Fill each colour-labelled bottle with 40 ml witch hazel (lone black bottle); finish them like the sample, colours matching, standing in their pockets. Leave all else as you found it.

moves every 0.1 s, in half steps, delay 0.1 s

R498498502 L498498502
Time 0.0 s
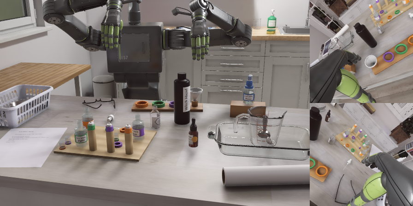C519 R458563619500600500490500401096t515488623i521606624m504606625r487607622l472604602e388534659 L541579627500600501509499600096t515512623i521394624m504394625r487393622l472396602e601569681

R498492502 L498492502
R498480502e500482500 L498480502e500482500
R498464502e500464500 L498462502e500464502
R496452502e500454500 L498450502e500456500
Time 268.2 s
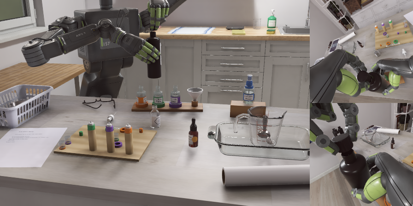C519 R495576618571563532544495410048t516516624i522579626m504580626r487576622l472572609e381569603 L498548620492600499481500598023t515475625i524438625m506436625r490457556l478458551e545509703

L499502504500500502500e502502500
L500502502
L500506502
L498508502
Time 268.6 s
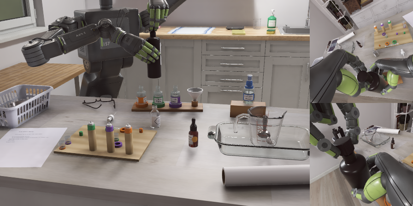C519 R495576618571563532544495410048t516516624i522579626m504580626r487576622l472572609e381569603 L497549620491600498481500598023t515475625i524438625m506436625r490457556l478458551e545509704

L499508504
L500508504
L500510502
L500510502
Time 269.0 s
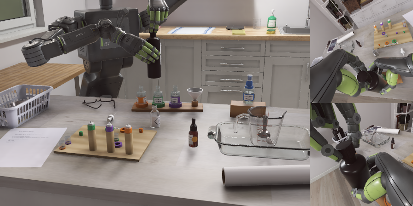C519 R495576618571563532544495410048t516516624i522579626m504580626r487576622l472572609e381569603 L497551620491600499481500598023t515475625i524438625m506436625r490457556l478458551e546510704

L498510502
L498508502
Li498510496m500505498
hold
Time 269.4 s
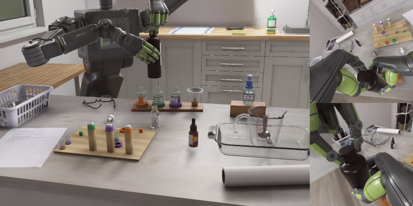C519 R495576618571563532544495410048t517516624i522579625m504580626r487576622l472572609e381569603 L497554620491600499481500598023t515475625i524438625m506436625r490457556l478458551e546511703

L500498504
hold
hold
hold
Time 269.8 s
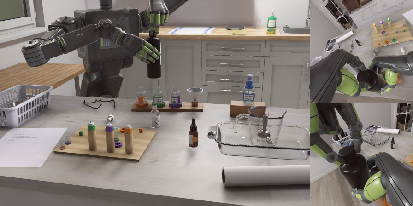C519 R495576619571563532544495410048t517516624i522579626m504580626r487576622l472572609e381569603 L497554620491600499481500598023t515475625i523438625m506436625r490457556l478458551e546511703

hold
L500498502500504500500
L500498502500520500500
L500498502500540500500
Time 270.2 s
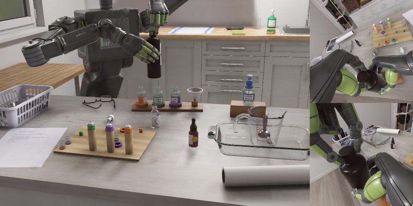C519 R495576618571563532544495410048t517516624i522579626m504580626r487576622l472572609e381569603 L497554620491600499482500598023t515475625i523438625m506436625r490457556l478458551e546511703

L500498502500566500500
L500498502500586500500
L500500502500596500500e516562470
Rt503552479r501493499l500499500 L500500500500602500500t500484496i499510497m500503499
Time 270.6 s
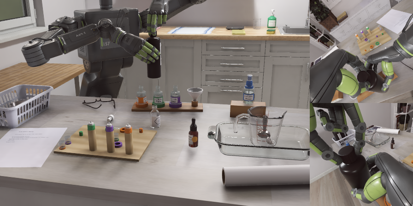C519 R495576619571563531544495410048t517516624i522579626m504580626r487576622l472572609e381569603 L497554620491600502519499598023t516475625i523438625m506436625r490457556l478458551e552522701

L496498500500604500500
L496500500500602500500
L496500502500590500500e456520433
L498500502500572500500
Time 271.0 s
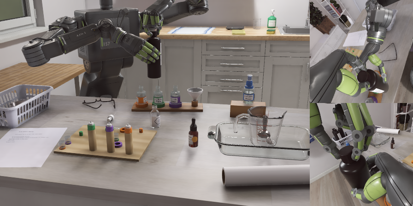C519 R496576618571563531544496410048t517516624i522579626m504580626r487576622l472572609e381569603 L497554620494600508581500559023t516475625i524438625m507436625r490457556l478458551e549533689

L498498502500542498500
hold
hold
hold
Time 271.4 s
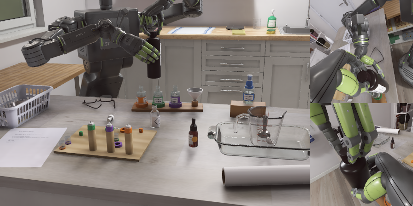C519 R495576618571563532544496410048t517516624i522579626m504580626r487576622l472571609e381569603 L497554620498600510598500518023t516475625i524437625m507436625r490457556l478458551e542534681

L502500504t500492498i499506498m500502499
Lt500499500i500501500m500501500
L500498502500498500500t500502500i500498500m500498500
L500498502500490500500t500504500i500496500m500496500
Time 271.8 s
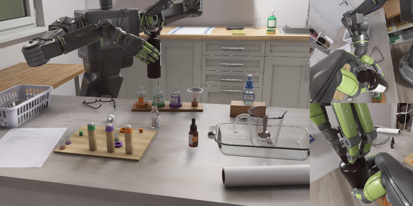C519 R495576618571563532544496410048t517516624i522579626m504580626r487576622l472571609e381569603 L497554620498600510598500519024t516475625i524437625m507436625r490457556l478458551e543534681

L500498504498466500500t500508500i500489500m500490500r500501502l500501501
L500498504498438500500t500509500i500485500m500488500r500502504l500502504
L503496506500416500500t500505500i499489500m500491500r500501503l501503504e542476563
L503496506500404500500i499496500m500496500r500501506l501501505
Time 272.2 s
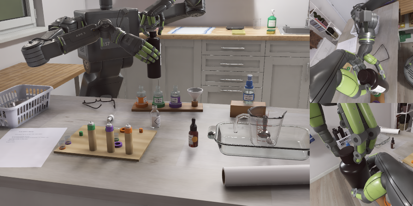C519 R495576618571563532544496410048t517516624i522579626m504580626r487576622l472571609e381569603 L497554620496600509590500543041t516483625i525427626m507426625r490458558l478459552e547533687

L500496504498400500500r500501505
L496498502498402500500l500500502e502442552
L496498502498402500500r500500502l500500502
L496498502498402500500r500500502
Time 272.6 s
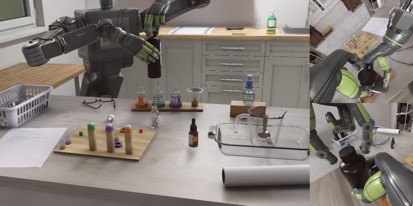C519 R496576619571563532544495410048t517516624i522579626m504580626r487576622l472571609e381569603 L497554620492600505547499588047t515484625i524422625m507422625r490460563l479460557e552523701

L496498502500400502500l500500502e452428506
L498498502500396502500
L498496502498396500500
L496496502498396500500l501500501e411442465
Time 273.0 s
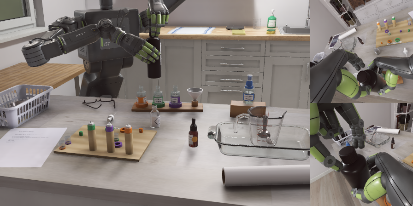C519 R495576619571563532544495410048t517516624i522579626m504580626r487576622l472571609e381569603 L497554620491600497465499594047t515484625i524422625m507422625r490460566l478461559e542507703

L496498502500396500500
Rt502552479 L496498502500396500500
L496500502500408500500e416484452
L499500504500426500500
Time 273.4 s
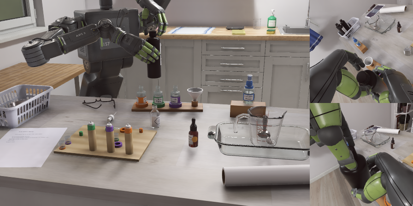C519 R495576618571563532544495410048t516516624i522579626m504580626r487576622l472571609e381569603 L497554620496600492409500542047t515484625i524422625m507422625r490460566l479461560e523498694

L499498504500456500500
hold
L503498506500498500500
hold
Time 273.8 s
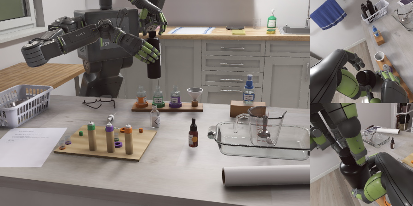C519 R495576618571563532544495410048t515516624i522578626m504580626r487576622l472571609e381569603 L497554619499600491400500507047t515484625i524422625m507422625r490460566l479461560e514497689

Lt500496500i500504500m500503500
L498500502508500499500t500494500i500505500m500505500
L497500504518502498500i500505500
L499500504516502500500t499495500i500505500m500505500
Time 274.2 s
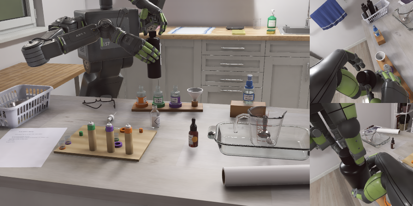C519 R495576619571563532544495410048t515516624i522578626m504580626r487576622l472571609e381569603 L497554620500600493400500507041t516481625i524426625m507425625r490460566l479461560e513497688

Lt499495500i500505500m500505500
Rt505552478 Lt500495500i500505500m500505500
L503498506500502500500t500495500i500505500m500505500
L500496504500512498500t500495500i500505500m500505500
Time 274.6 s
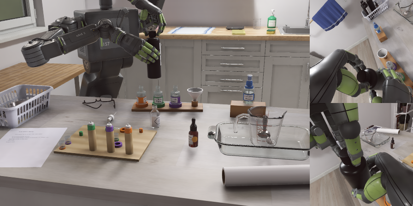C519 R495576618571563532544496410048t515516624i522578626m504580626r487576622l472571609e381569603 L497554620500600501400500508029t515475625i524432626m507431625r490460566l479461560e512498686

L500496504500522498500t500499500i500506500m500505500
L500498504500542500500t500496499i500502500m500501500
L500498504500562502500t500490498i499503499m499502499r500500499l500500499e550498532
L502498504500580502500t500484496i499505498m499504498r500500497l500500497
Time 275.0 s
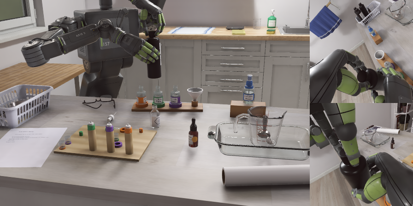C519 R495576618571563532544495410048t516516624i522578626m504580626r487576622l472571609e381569603 L497554620501600501403501526025t516475625i524435626m507435626r490460566l479461560e516498689

L502498504500592500500t500484495i499507497m500506497
L500498504500598500500t500484495i499509497m500507497r500500497e586530544
L500498504500598500500r500500497l501499498
L500498504500598500500m500507498l501499498
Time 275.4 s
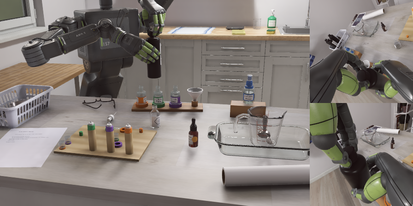C519 R495576618571563532544496410048t516516624i522579626m504580626r487576622l472571609e381569603 L497554621500600501433500574023t516472624i524435625m506434625r490460563l479461557e532501698

L500498504500598500500t499485496r500500497l501499498e571562524
L502498504500598500500r500500497l500500498
L500498504502598500500
L500498502502600500500r500499497l500500498
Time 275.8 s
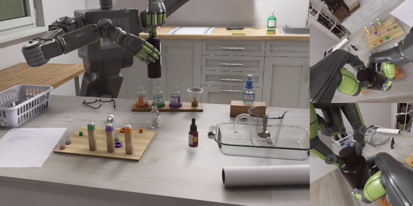C519 R495576619571563531544495410048t516516624i522579626m504580626r487576622l472571609e381569603 L497554621501600500510500600023t515472624i524435625m506434625r490460560l479460554e548514703

L500498502500600502500e516564468
L500498502500600500500
L498498502500598500500r499499499l500499499
L498500502500588500500
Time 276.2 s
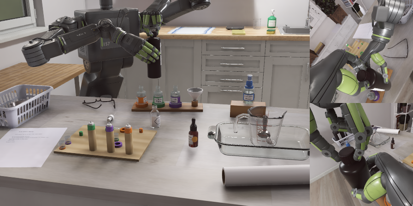C519 R496576618571563531544495410048t516516624i522579626m504580626r487576622l472571609e381569603 L497554621500600500568500574023t515472624i524435625m506434625r491459557l479460552e552528696

L498500502500574500500
L499498504500546500500r500498499l500499499e476504469
hold
L499496504500504498500
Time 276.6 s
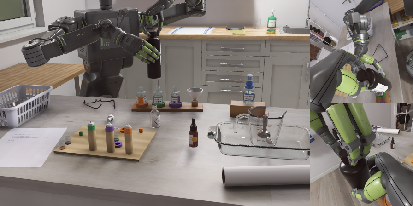C519 R495576618571563531544495410048t516516624i522578626m504580626r487576622l472571609e381569603 L497555621499600500598501520023t515472624i524435625m506434625r490458556l478458552e547534686

hold
L500498502
hold
hold
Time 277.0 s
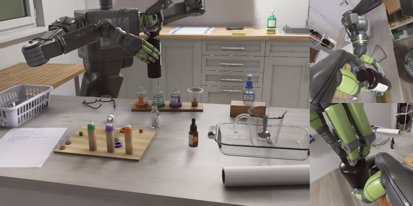C519 R495575619571563531544495410048t516516624i522579626m504580626r487576622l472571609e381569603 L497554621500600500598500518023t515472624i524435625m506434625r490457556l478458551e546533686

Lt500491498i499505499m500505499
L500498504500498500500t500498500i500501500m500501500
L500498504500496500500t500502500i500498500m500498500
L500498504500490500500t500504500i500496500m500496500
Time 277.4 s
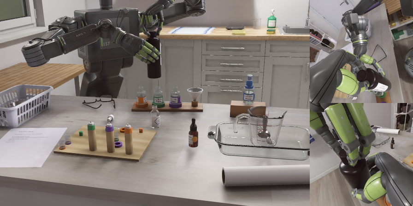C519 R495576618571563531544495410048t516516624i522579626m504580626r487576622l472571609e381569603 L497554621500600500598500518023t515472624i524435625m506434625r490457556l478458551e546533686

L500498502498466500500t500508500i500492500m500492500r500501501l500501501
L498498502498438500500t500510500i500489500m500488500r500501502l500500503
L499496504500416500500i500492500m500492500r500502506l500501504
L501496506500404500500t500504500i500496500m500497500r500501504l501502506e517452558
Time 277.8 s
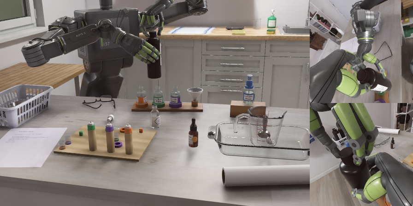C519 R495576618571563532544496410048t516516624i522579626m504580626r487576622l472571609e381569603 L497555620500600500590500543039t515480625i524426626m506426626r490458557l478458552e550532691

L499496504498400500500r500502506l501502503
L496496502498402500500r500501505l500501502
L496498500498402500500l500500502
L498498500498400500500e455426508
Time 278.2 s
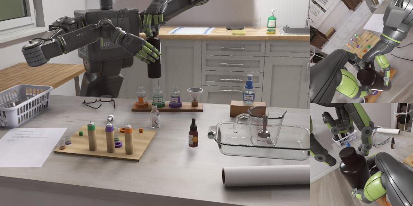C519 R495576619571563532544495410048t516516624i522579626m504580626r487576622l472571609e381569603 L497554621500600500539500592047t515484625i524423626m506423626r490460564l478460557e551520702

L498498500500400500500r500500501
L496498500500398502500e425430479
L496498500498396500500l501501501
L498496502498394500500
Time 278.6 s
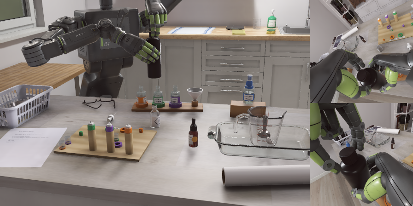C519 R495576619571563532544495410048t516516624i522579626m504580626r487576622l472571609e381569603 L497555621500600501475499597047t515484625i524423626m506423626r490460566l478460559e539504701

L498498502498396500500e408468453
L500500502500398500500
L498498502500410500500
L498500502500428500500
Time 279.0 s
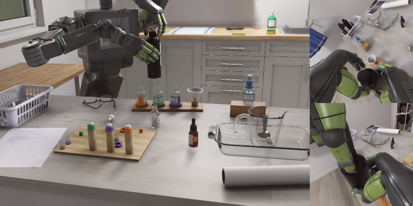C519 R495576618571563532544495410048t516516624i522579626m504580626r487576622l472571609e381569603 L497554621500600500409500542047t515484625i524423626m506423626r490460566l479461559e519497692

L500500504500456500500e463504476
hold
hold
hold
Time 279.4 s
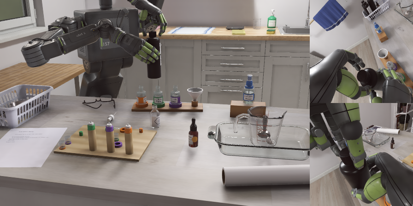C519 R495576618571563532544496410048t516516624i522579626m504580626r487576622l472571609e381569603 L497554620501600501400501507047t515484625i524423626m506423626r490460566l479461559e511497686

L500496502t500496500i500504500m500504500
L500496500t500494500i500505500m500506500
Li500506500
L500498502500502500500t500495500i500506500m500506500
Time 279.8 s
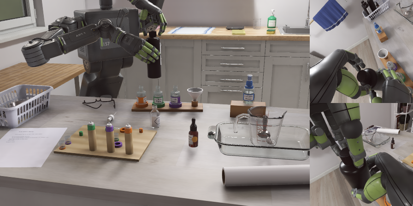C519 R495576618571563532544495410048t516516624i522579626m504580626r487576622l472571609e381569603 L497554620500600501400500508041t515481625i524426626m506426626r490460566l479461559e511497686

Lt500495500i500506500m500506500
L502498504498502500500t500495500i500506500m500506500
Lt500494500i500506500m500506500
L500498504500504500500t500499500i500506500m500506500
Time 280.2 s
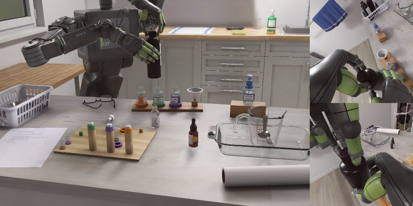C519 R495576618571563532544495410048t516516624i522579626m504580626r487576622l472571609e381569603 L497554620501600500400500509028t515476625i524433626m506433626r490460566l479461559e511497686

L499498504500514500500i500506499m500501499
L500498504500528500500t501487496i499505498m500505497r500500499l500500499
L500498504500552500500t502475493i498508497m499509496r500500497l500500498
L503498506500574500500t501475492i498509497l501500497
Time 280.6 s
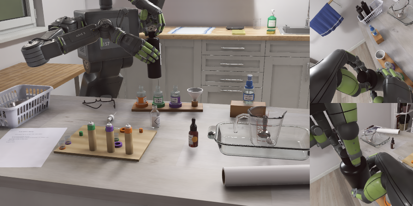C519 R495576618571562532544495410048t516516624i522579626m504580626r487576622l472571609e381569603 L497554620501600500402501520024t516476625i524437626m506436625r490460566l479461559e514497688

L503498506500586500500t500478493r500500497e574510543
L502498504502592500500t500478493i498511497m500511496r500500497l501499497
L500498504502594500500t500477492i498512496m500512495r500500497e583534540
L500498504500594502500t500474491i498514495m500513494r500500497l500500498
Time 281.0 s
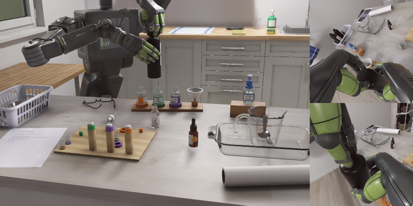C519 R495576619571563532544496410048t516516624i522579626m504580626r487576622l472571609e381569603 L497554620501600500425500566022t516473624i524436626m505435625r490460563l479461556e529499697

L500498504500590502500t500472490i498515495m500514494r500500497l500500498
L502498502500584500500l500500498e561552519
L500498502500572500500i498514495r500499498l500499498
L500498504500560500500
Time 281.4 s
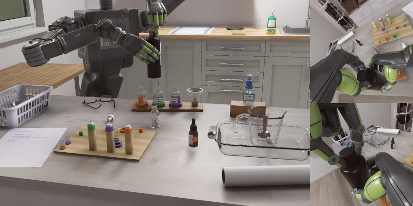C519 R495576619571563532544495410048t516516624i522579626m504580626r487576622l472571609e381569603 L497555621500600500485500599022t516473624i524436625m505436625r491460559l479460554e545510703

L500498504500556500500
L500498502500556500500r499499499l500499499
L500498502502556500500
L498498502502556500500
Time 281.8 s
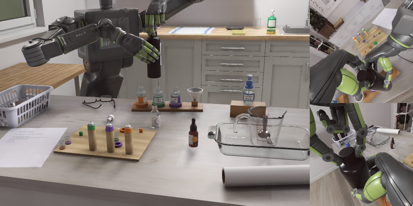C519 R495576618571563531544495410048t517516624i522579626m504580626r487576622l472571609e381569603 L497554621500600499536501593021t518473624i524436625m506437625r490459557l479459552e551519702

L498498502500556500500t495472489m500512495r500499499e503532477
L499498504500556500500
L497498504500542500500t491473490i498516495r500499499
L497498504500528500500
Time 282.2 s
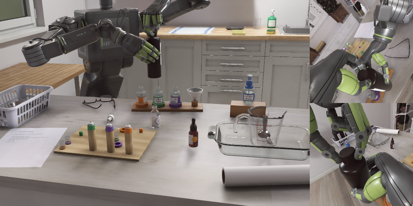C519 R495576619572563531543495410048t518516624i522578625m504579626r487575622l472571609e381569603 L497554620500600500570500572020t522471624i524435625m505438625r490458556l478459551e552527697

L499498504500522500500t489474490m501511495r500499499
R498498502500500500500 L498498502500494500500
L498498502t487474490i498517494
R500496504
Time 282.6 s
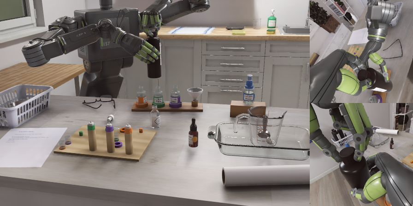C519 R495576618572563530542495409048t518515624i522578625m504579626r487575622l472571609e381569603 L497555620499600500576501565020t522471624i524435626m505437625r490457556l478459551e552529696

hold
Lt487474490
L500498502500498500500t494484495i499510497m501507497
L499498504500492500500t499497500i500502500m500501500
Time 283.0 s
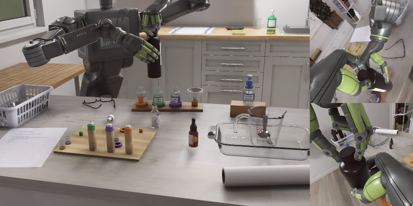C519 R495576618572563530542495409048t518515624i522578625m504579626r487575622l472571609e381569603 L497554620500600499574501567020t521472624i524435625m505437625r490457556l478459551e552528696

L499498504500488500500t500501500i500498500m500498500
L499498504500492500500t500503500i500496500m500496500
Lt498507500i500492500m500491500r500501501l500501501
L500498502t495513500i499488500m500485500r500501502l501502503
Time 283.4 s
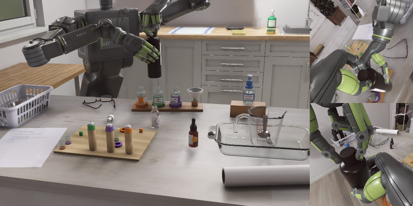C519 R495576619572563530543495410048t517516624i522578625m504579626r487575622l472571609e381569603 L497554620500600500569501572025t522474625i524433626m505435625r490457556l478459551e552527697

L500496502t495509500i499491500m501489500r500502506l500502505
L500490502i499496500m501495500r500501504
L498480502t498500500
Rt502552478r500494499 L498468502r500500502l501500502
